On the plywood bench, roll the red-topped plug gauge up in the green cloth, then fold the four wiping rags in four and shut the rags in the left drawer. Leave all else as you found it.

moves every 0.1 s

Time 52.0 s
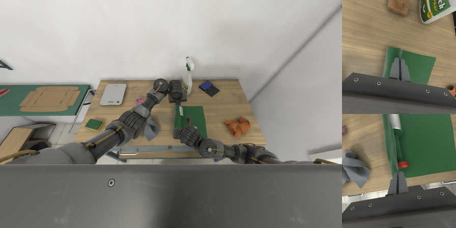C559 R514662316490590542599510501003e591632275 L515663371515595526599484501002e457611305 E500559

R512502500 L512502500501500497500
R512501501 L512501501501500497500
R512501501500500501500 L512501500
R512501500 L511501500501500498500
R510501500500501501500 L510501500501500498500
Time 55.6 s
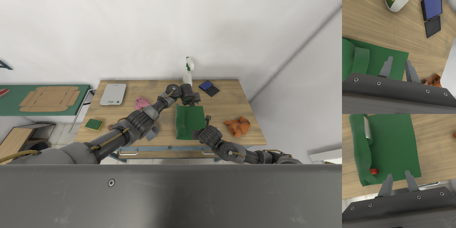C559 R542664317500591542600499501035e611626266 L541663372539587530591459502034e466609304 E500559

hold
R501499499 L498496499500500500497
R503497498 L496492498
R505495496 L492487495
R506493495 L486484492500500500483
R506493495 L476488490499500502500e487511494
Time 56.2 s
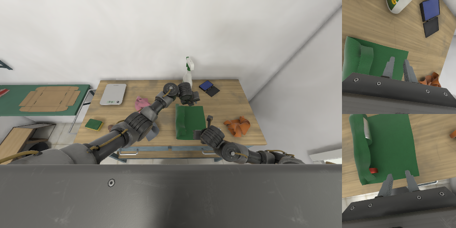C559 R543663316500591542600500501035e613625266 L539659370539587530591459501024e463612302 E500559

R506494495 L467495489498501504492
R505495496 L462501487497501506500
R504496497 L460503487496501507497
R504496498 L460504487495502509500
R504497497 L462505488495502509495e504500498
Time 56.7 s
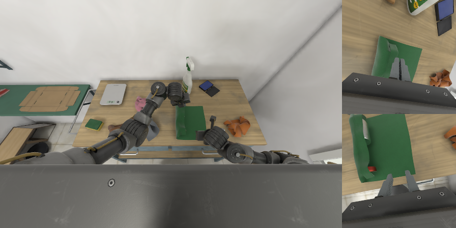C559 R546660314500591542600500501035e616623265 L522658364532591526594467502002e460618298 E500559

R504497497 L470507491496501506500
R504496496 L479510494
R503496497 L488512496
R502497497 L493513498499500501500
R501498498 L497510499
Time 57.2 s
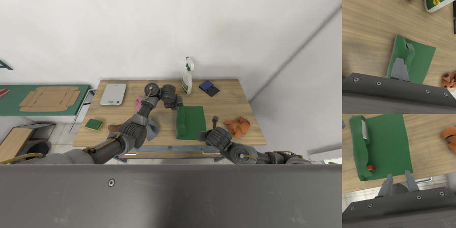C559 R548658312500591542600500501035e619622264 L510663361526594522596473502000e457620297 E500559

R501499499 L499507500
hold
hold
R500500499
hold
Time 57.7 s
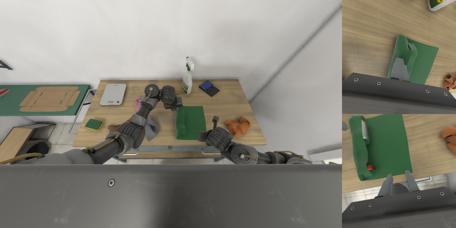C559 R548658312500591542600499501035e619622264 L510664360525594521596474502000e456620297 E500559

hold
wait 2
L500501499
L500502499
hold
L500501500
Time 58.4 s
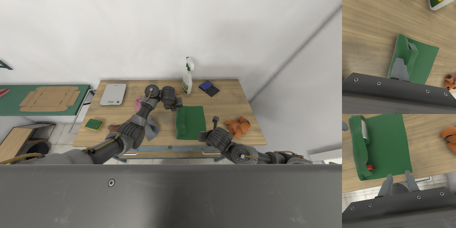C559 R548658312500591542600499501035e619622264 L510665360525594521596474502000e455620296 E500559

L500502500
hold
L500502500
L501501500
L504501500
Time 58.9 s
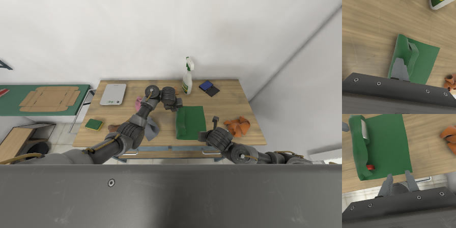C559 R548658312500591542600499501035e619622264 L510666360525594521596474502000e455621296 E500559

L507500500
L508500500
L507501500
L507502500
L507502500
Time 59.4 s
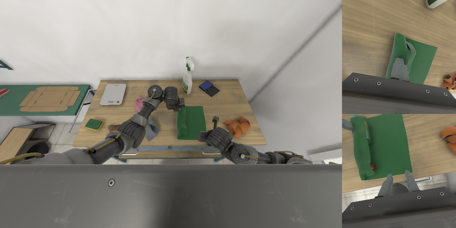C559 R548658312500591542600499501035e619622265 L514666361526594521596473502000e456620297 E500559

L507501500
L507501500
L507502500
L507502500
L506501500
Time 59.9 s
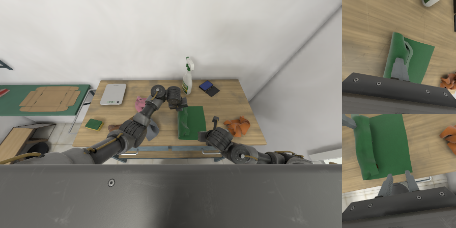C559 R548658312500591542600499501035e619622265 L518665361526594521596473502000e458619298 E500559

L507501500
L507501500
L508501500
L507502500
L507501500
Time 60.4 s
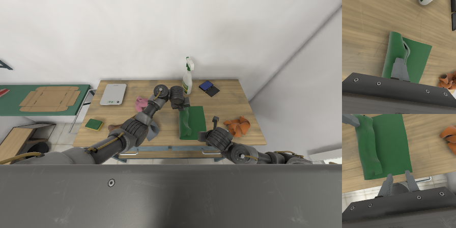C559 R548658312500591542600499501035e619622264 L521665361525594521596474502000e459617299 E500559

L507502499
L508502500
L507502500
L507502500
L507502500
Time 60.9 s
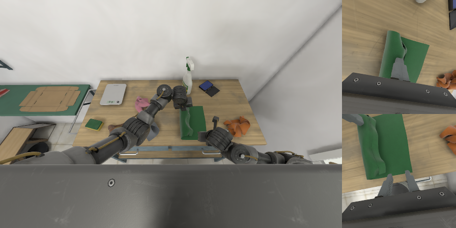C559 R548658312500591542600499501035e619622264 L525664361525594521596474502000e461616300 E500559

L507502500
L507502500
L507502500
L507502500
L505502500
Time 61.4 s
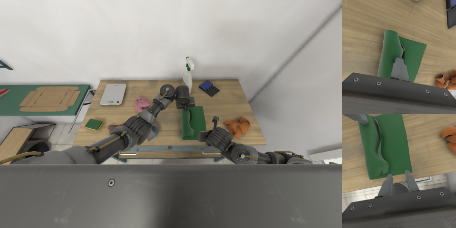C559 R548658312500591542600499501035e619622264 L529664361525594521596474502000e463614300 E500559

hold
hold
hold
hold
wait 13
L498501500
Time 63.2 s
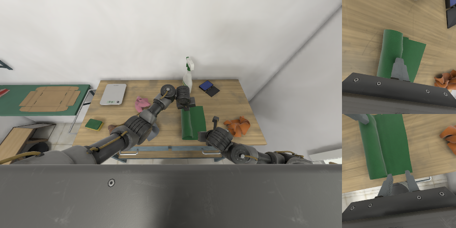C559 R548658312500591542600499501035e619622264 L529665361526594521596474501000e463614300 E500559

L495502499
L493502499
L492502500
L492502500
L491502500
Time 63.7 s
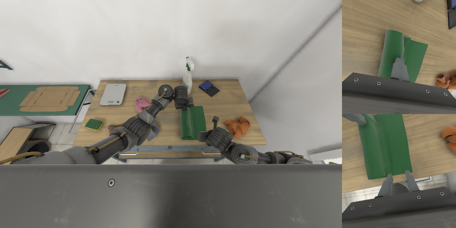C559 R548658312500591542600499501035e619622264 L526664361526594521596473502000e462615300 E500559

L491502500
L492503500
L492503500
L492502500
L492502500
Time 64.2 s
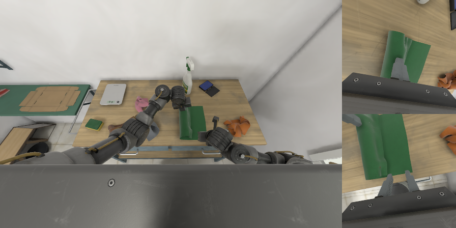C559 R548658312500591542600499501035e619622264 L523665361526594521596474502000e460617299 E500559

L492503500
L491503500
L491502500
L492502500
L493502500
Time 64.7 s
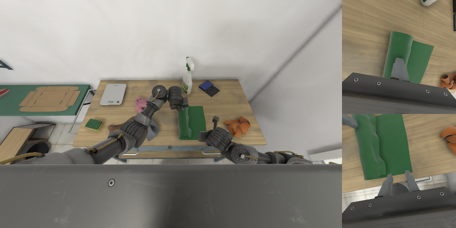C559 R548658312500591542600499501035e619622264 L519665360525594521596474502000e459618297 E500559

L493502500
L492501500
L493502500
hold
L499502500
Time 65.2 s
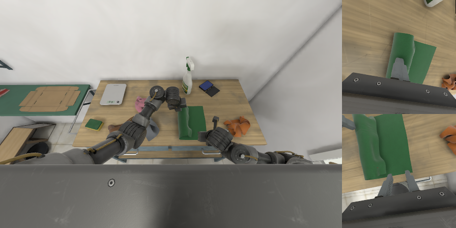C559 R548658312500591542600499501035e619622264 L516666361526594521596474502000e457619297 E500559

hold
hold
hold
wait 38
R500503502500500500497
R499507505
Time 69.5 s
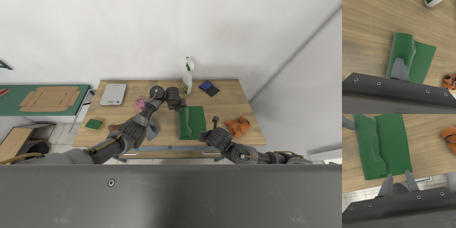C559 R548658312500591542600499501035e619622264 L516666361525594521596474502000e457619297 E500559

R498513510500500501500
R496519515501500502500
R494525518503500503477
R493527519504500504500
R495519513e469523464
